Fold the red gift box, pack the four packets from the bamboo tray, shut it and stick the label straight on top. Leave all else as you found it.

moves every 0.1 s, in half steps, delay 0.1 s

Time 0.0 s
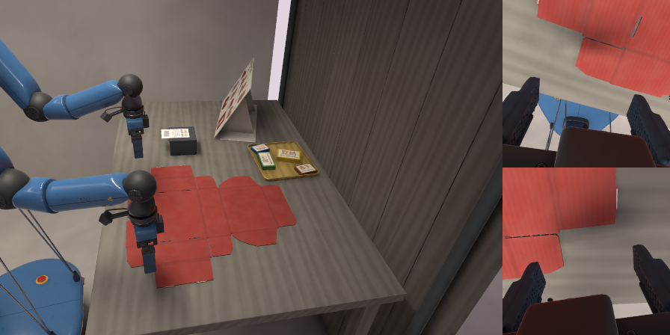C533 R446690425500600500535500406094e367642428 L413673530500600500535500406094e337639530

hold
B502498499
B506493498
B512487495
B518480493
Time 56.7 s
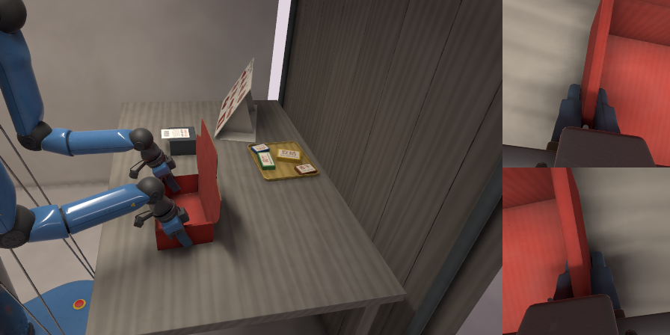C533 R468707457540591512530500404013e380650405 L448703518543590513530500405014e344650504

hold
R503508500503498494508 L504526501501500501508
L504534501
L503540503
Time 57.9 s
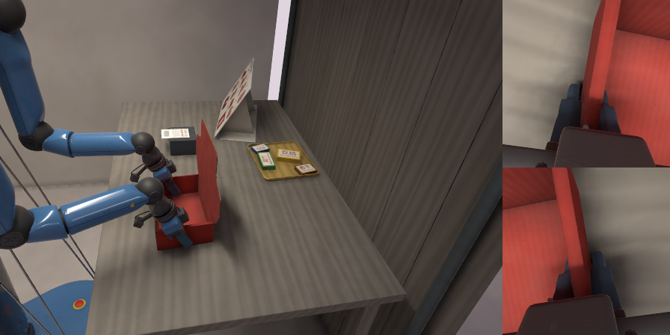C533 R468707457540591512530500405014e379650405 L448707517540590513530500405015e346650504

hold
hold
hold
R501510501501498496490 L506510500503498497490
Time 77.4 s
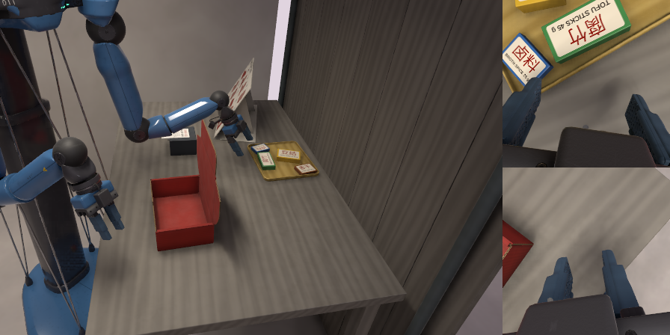C533 R425674428539590480455499411034e337666452 L512694583550586503465523409090e411665553

L628510527471482481500
L628508524471478487500
L617508519473478491500
L573502510483486495500
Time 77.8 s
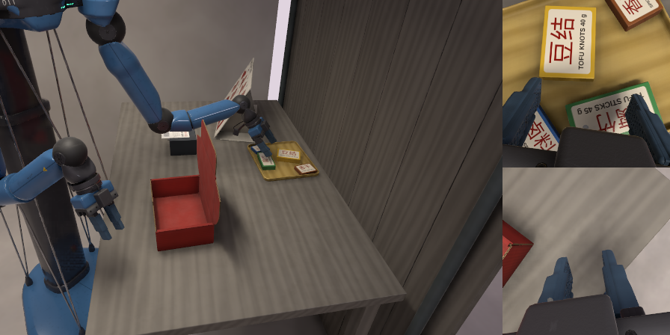C533 R425674428539590480455499411034e337666452 L540697589561579493480507402090e431657562

L524498503494494497500
hold
hold
hold
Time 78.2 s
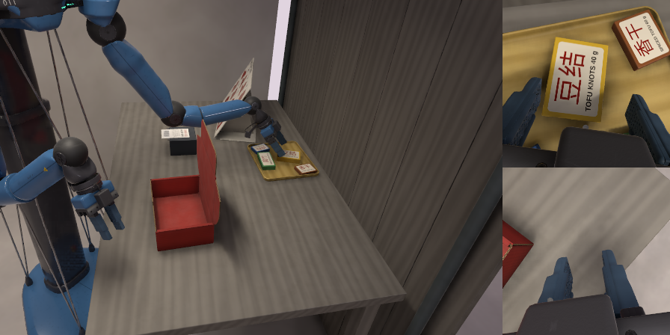C533 R425675428539590480455499411034e337666452 L549697590563577491487500401090e438653565

L501502499
L504502498
hold
hold
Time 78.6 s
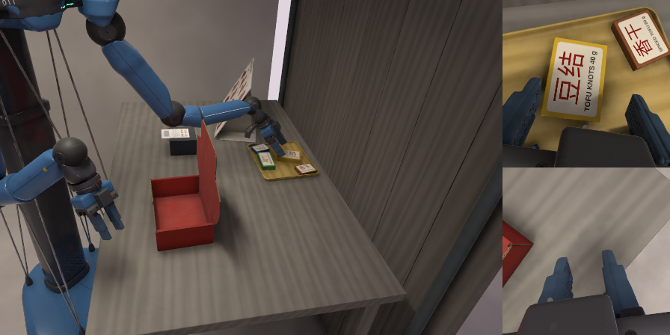C533 R425675428539590480455499411034e337666452 L549698590564577492487500401090e438653565

L500498500
hold
L504502501500500503500
L520522511500498511500
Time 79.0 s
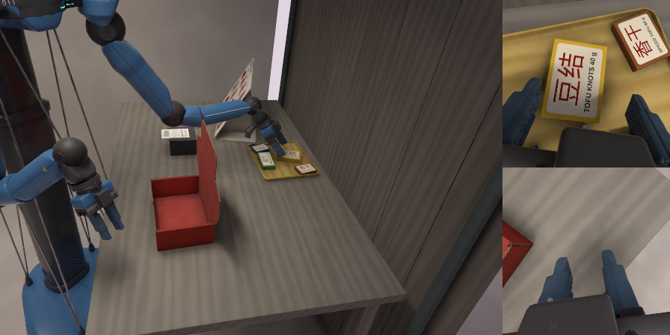C533 R425675428539590480455499411034e337666452 L550697590564577492487500401090e438653565

L536540517502496518500
L534542510502496516500
L526534502
L513520498
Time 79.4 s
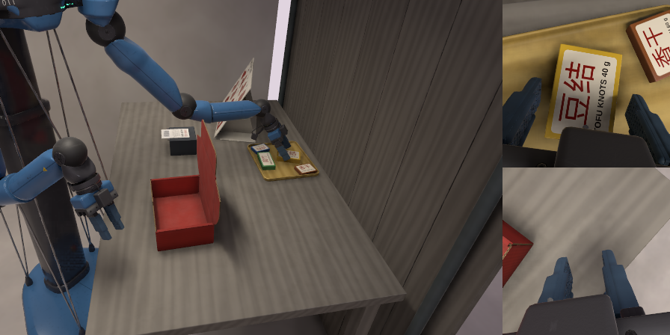C533 R425675428539590480455499411034e336666452 L556704592556583493489500401090e449645568

hold
hold
L499498501500500500497
hold
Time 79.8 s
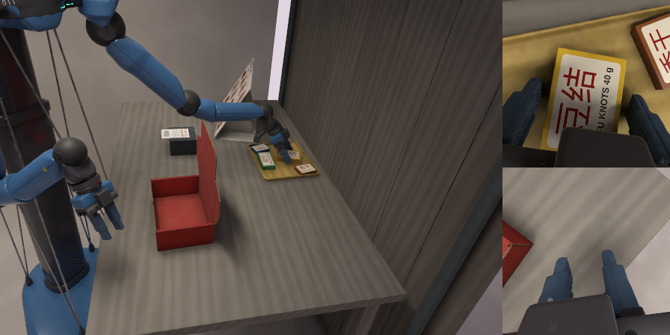C533 R425675428539590480455499411034e337666452 L557707592556583494489500401090e451642568

hold
L500500500500500500497
L500498500500500500497
hold
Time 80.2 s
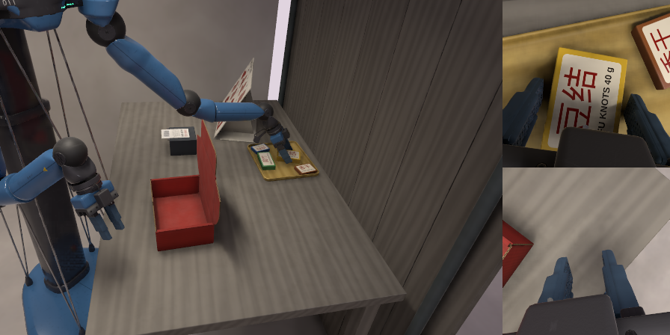C533 R425675428539590480455499411034e337666452 L557707592555583494489500401087e452642568

R500500500 L500500500500500500497
hold
L500500500500500500497
hold
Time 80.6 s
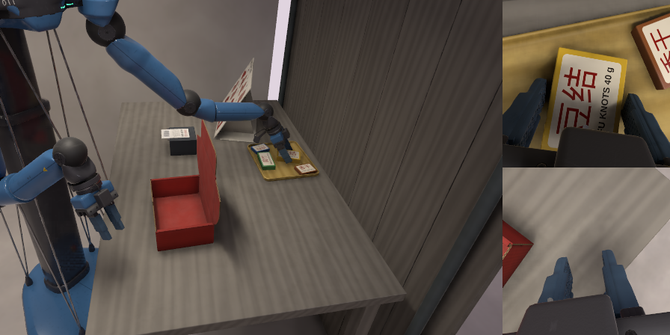C533 R425675428539590480455499411034e337666452 L557707592555583494489500401081e452642568

L499498499500500500497
hold
L500500500500500500497
hold
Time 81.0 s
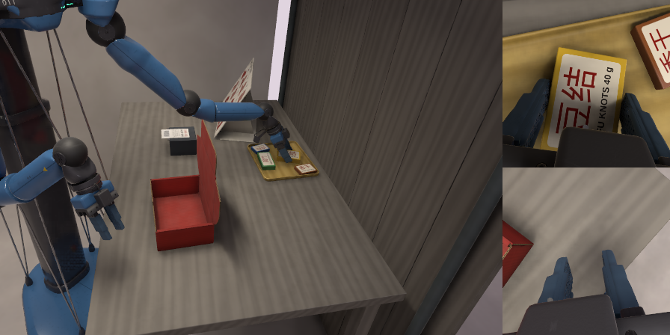C533 R425675428539590480455499411034e337666452 L557707592555583494489500401075e451642568

L500500500501500499497
hold
L500498500500500500497
L500498500
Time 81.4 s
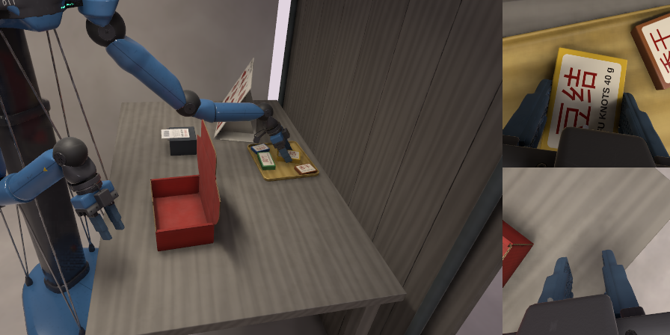C533 R425675428539590480455499411034e337666452 L557707592556583494489500401070e451643568

L500498500500500500497
hold
L500500500500500500497
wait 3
L500498500500500500497
L499478499
